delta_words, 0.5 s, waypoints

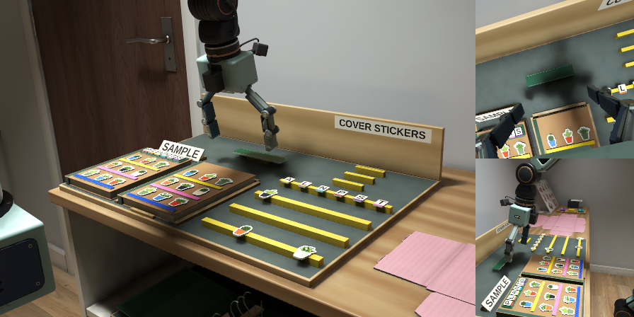R -10 330 1045, 13 98 15, 75 0 -66, 138. Camera 400, -2 33 94, 100 6 0

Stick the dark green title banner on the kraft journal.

R right 38 down 24 away 45 tipaway 0
